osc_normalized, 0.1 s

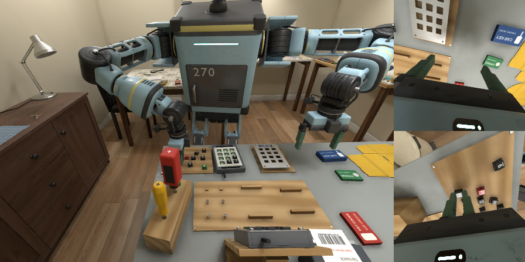R 385 -106 35, 0 2 -100, -100 -4 0, 15. L 345 370 127, 1 -1 -100, -17 99 -1, 110. Base. Camera 901 62 510, -83 -16 -53, -17 98 -3

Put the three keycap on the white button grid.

[-0.015, 0.084, 0.064, 0.002, -0.002, 0.228, 0.78, 0.000, 0.000, 0.000, 0.000, 0.000, 0.000, -1.00, 0.000, 0.000, 0.000]
